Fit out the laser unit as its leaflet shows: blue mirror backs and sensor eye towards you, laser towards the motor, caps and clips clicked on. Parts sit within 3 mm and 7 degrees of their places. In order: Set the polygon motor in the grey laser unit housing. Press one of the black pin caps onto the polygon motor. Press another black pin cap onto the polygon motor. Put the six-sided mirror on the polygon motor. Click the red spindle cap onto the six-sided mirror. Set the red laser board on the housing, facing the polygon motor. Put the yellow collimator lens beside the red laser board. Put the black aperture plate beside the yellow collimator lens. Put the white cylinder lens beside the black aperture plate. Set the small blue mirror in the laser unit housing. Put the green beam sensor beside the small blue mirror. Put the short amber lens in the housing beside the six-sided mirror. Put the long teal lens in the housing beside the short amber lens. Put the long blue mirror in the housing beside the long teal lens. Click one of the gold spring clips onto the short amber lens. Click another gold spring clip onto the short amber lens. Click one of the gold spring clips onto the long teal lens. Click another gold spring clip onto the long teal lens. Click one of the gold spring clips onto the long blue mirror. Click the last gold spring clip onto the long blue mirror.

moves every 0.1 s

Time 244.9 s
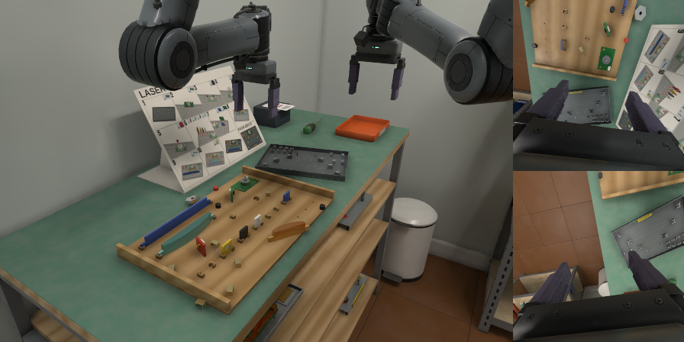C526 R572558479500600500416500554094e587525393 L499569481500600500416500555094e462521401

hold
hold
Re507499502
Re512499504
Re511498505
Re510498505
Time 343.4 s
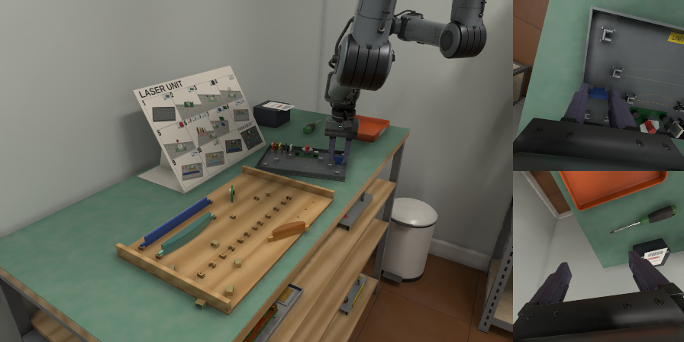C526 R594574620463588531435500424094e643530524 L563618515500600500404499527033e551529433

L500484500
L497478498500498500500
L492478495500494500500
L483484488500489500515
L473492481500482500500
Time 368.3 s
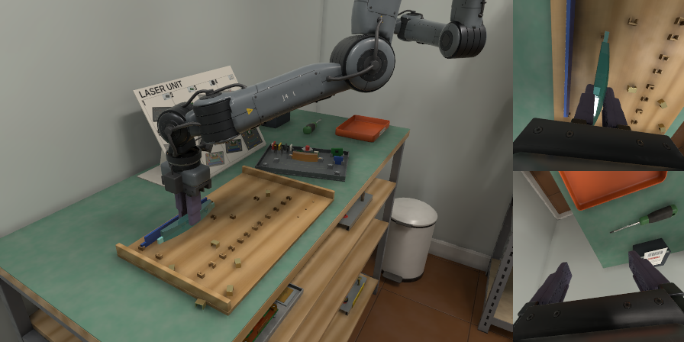C526 R594574620463588531435500424094e643530524 L464608420499600500583501444018e548528426

L518483523500509499500
L526492534500513499500
L534498543500517500500
L538500548500519500500
L539501550500519500500
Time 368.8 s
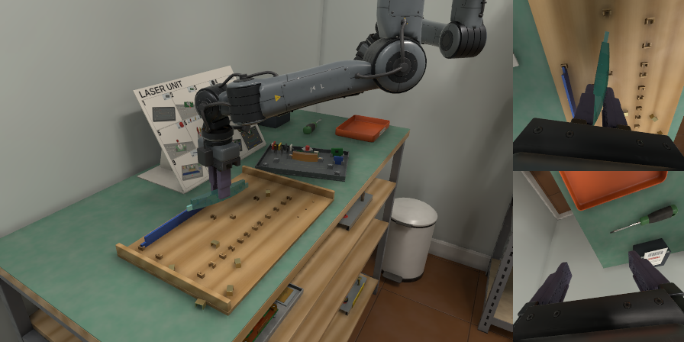C526 R595574620463588531435500424094e643530524 L481605442500600499563500422018e564530430

L538500550501519500500e523497490
L538500549501519499500e517497488
L538500549500519499500e512497487
L538500550500519500500
L538500550501519500500
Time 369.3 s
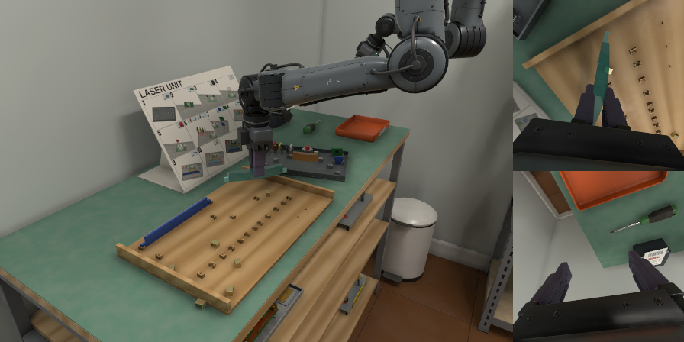C526 R595574620463588531435500424094e643530524 L502605469500600499531500405018e573528422

L538501549501520500500
L538500550500520500500
L538500549500519499500
L538500550501519499500
L537500549501519500500
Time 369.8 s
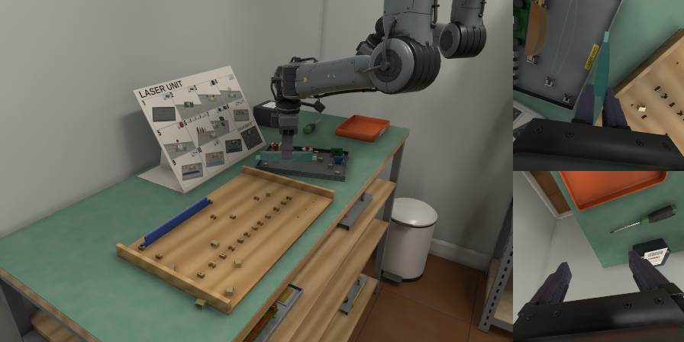C526 R594574620463588531435500424094e643530524 L523605497500600500494500400018e565528420

L535500545500518500500
L529504537500515500500
L522509529500511499500
L512516517500506499500
L506519508501503500500e487500508
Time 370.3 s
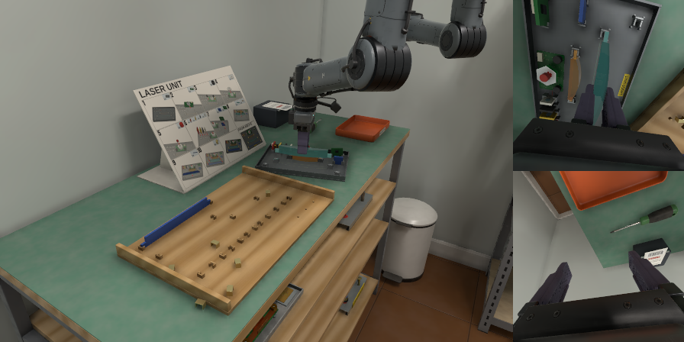C526 R595574620463588531435500424094e643530524 L535609512500600499474499404018e557530429

L502516501e488499503
L499510499
L499505500
hold
hold
hold
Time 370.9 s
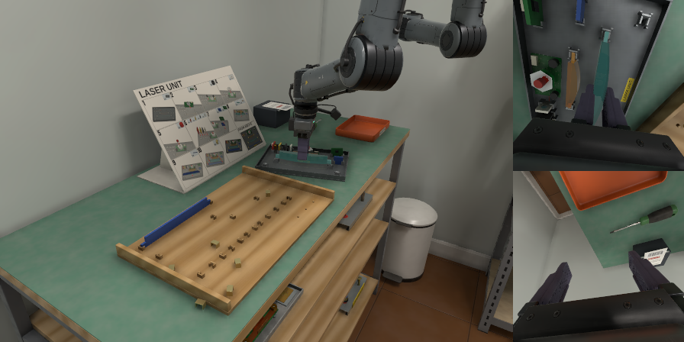C526 R594574620463588531435500424094e643530524 L535615512500600500473500404018e553529430

L500501500
L500503500
L500505501
L500506500
L500506500
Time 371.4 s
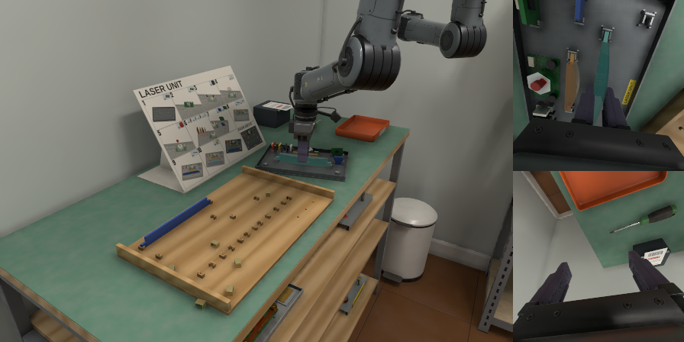C526 R594574620463588531435500424094e643530524 L535617512500600500473500404018e553529431

L500506500
L500505500
L500503500
L500502500
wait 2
L500500500500500500500
hold
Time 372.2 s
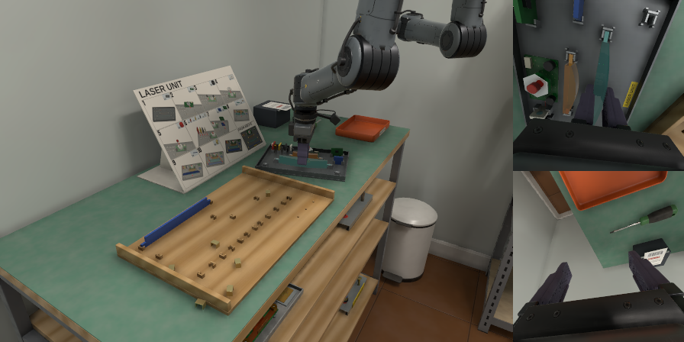C526 R594574620463588531435500424094e643530524 L535618513500600500473500404018e552529431

hold
hold
L500500500500500500510
L500500500500500500506
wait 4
L500497500
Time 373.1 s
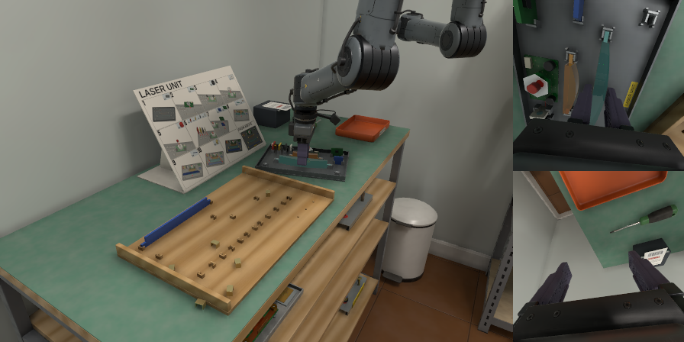C526 R594574620463588531435500424094e643530524 L535618513500600500473500404024e552529431

L500488500
L499478499
L498471497500499500500
L492471493500496500491
L483478485499492500500
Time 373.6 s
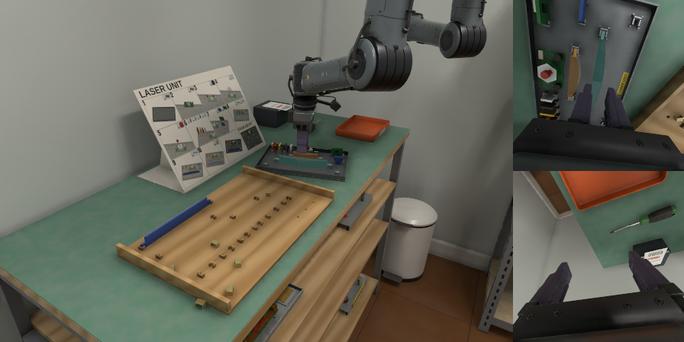C526 R594574620463588531435500424094e643530524 L534608512500600501474501403024e558529428

L474486475499487500500
L464494466500482500500
L458499460500479500500
L456500458500478500500
L455500458500478500500
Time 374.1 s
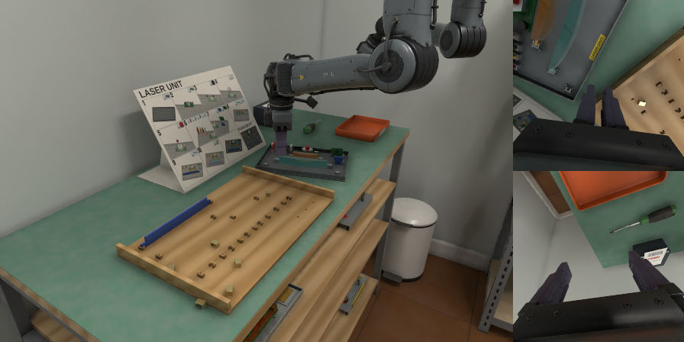C526 R594574620463588531435500424094e643530524 L514603492500600501509501400015e567529424

L455500458499479500500
L455500458499478500500
L455500459500478501500
L454500459500478501500
L454500459499478501500e479502510
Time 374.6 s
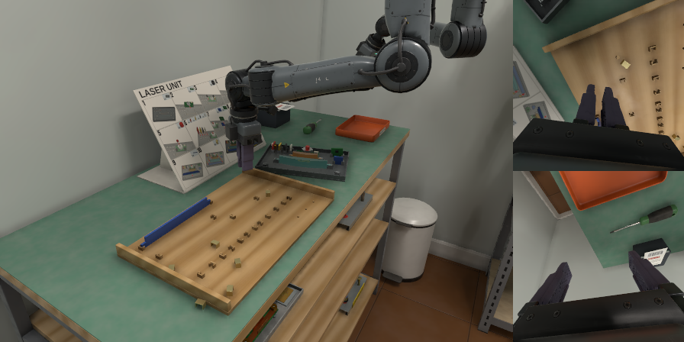C526 R595574620463588531435500424094e643530524 L490603469501600501549500413015e568529431

L454500459499478500500e474502508
L455500459500478500500e471501507
L458500461500480501500
L463500466499483501500
L471503474499486500500
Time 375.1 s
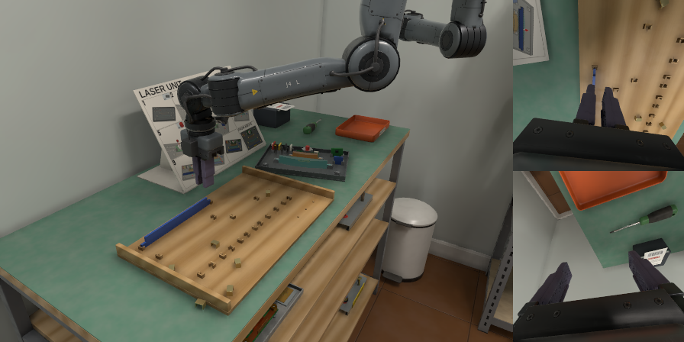C526 R594574620463588531435500424094e643530524 L468603449500600500576500435015e553530434

L481510484500491500500
L490514491500495501500
L497512496
L499508498
hold
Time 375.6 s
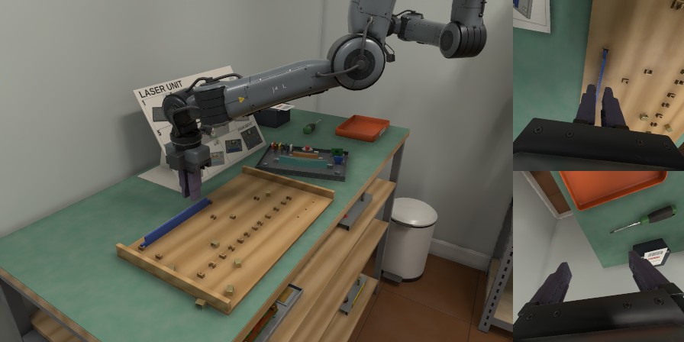C526 R595574620463588531435500424094e643530524 L461608442500600500584500445015e546529432

hold
hold
hold
L495502493
L489504484
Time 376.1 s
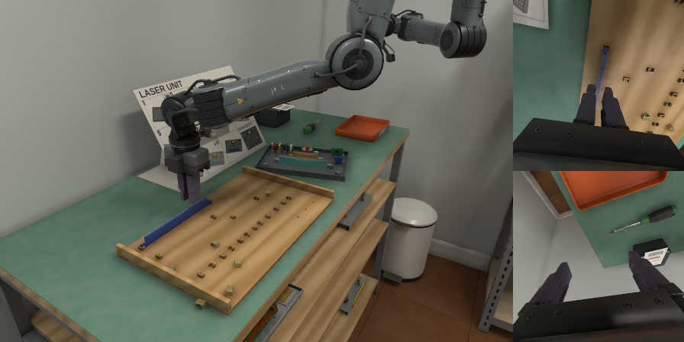C526 R595574620463588531435500424094e643530524 L460610441500600500584500445015e546529432

L485506478
L485508478
L490512485
L495515493
L499514498
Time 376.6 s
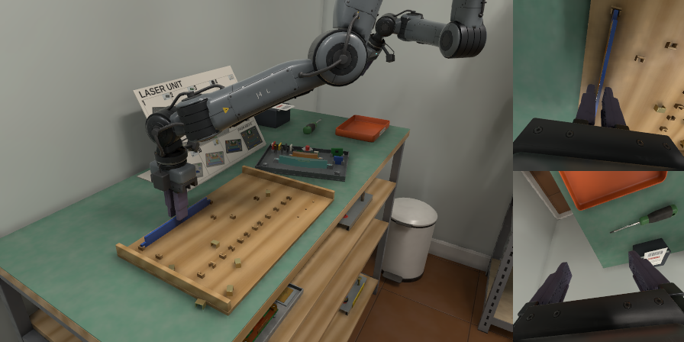C526 R594574620463588531435500424094e643530524 L454615432500600500584500445015e537526429

L500510500
L500504500
hold
L500500500500500500485
hold
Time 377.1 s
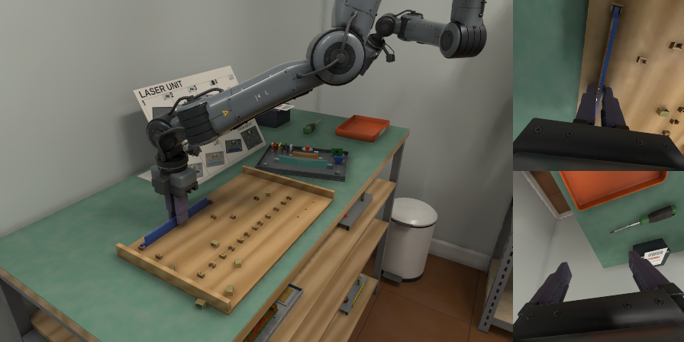C526 R594574620463588531435500424094e643530524 L454618432500600500584500445015e536526428

hold
hold
hold
hold
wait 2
L500489500
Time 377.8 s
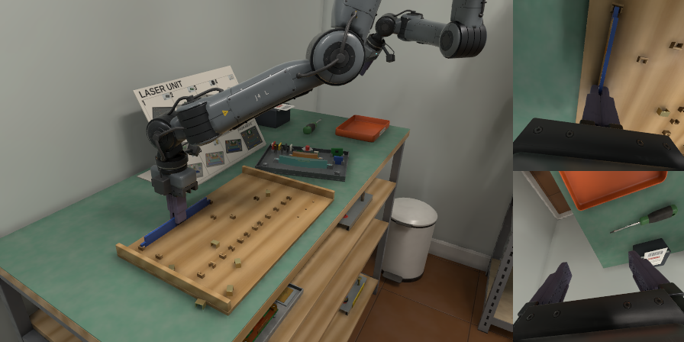C526 R594574620463588531435500424094e643530524 L454618432500600500584500445004e536526428

L501478501
L505473504500502500500
L512475510500505499500
L522483520500510499500
L532492529500515500500
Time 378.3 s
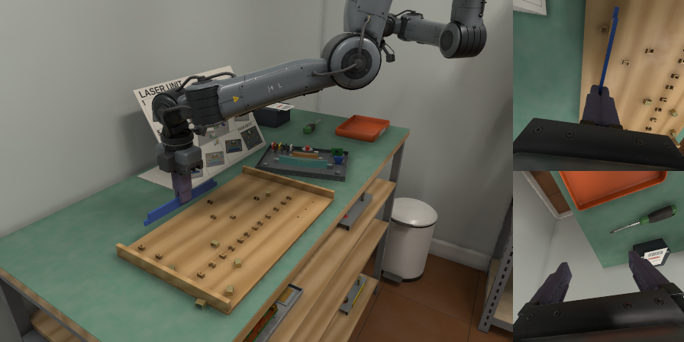C526 R594574620463588531435500424094e643530524 L458606435500600500581500441004e546528431

L542499537500519500500
L546501541500521500500
L546500542500522500500
L547500542500522499500e527498489
L547500542500522499500
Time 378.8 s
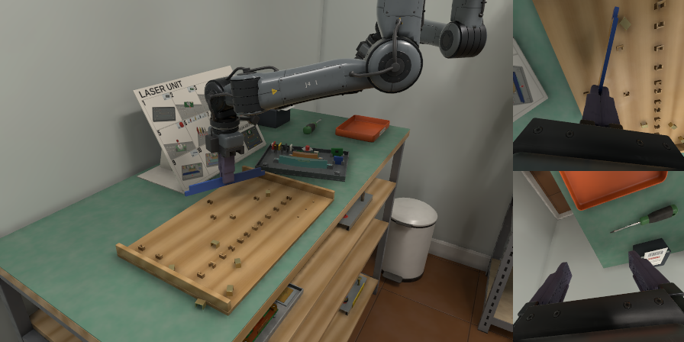C526 R595574620463588531435500424094e643529524 L481605456499600500553500415004e565529429

L546500542501522500500
L546501543501522500500
L547501542500522499500
L546500542500521499500
L546500542500521500500
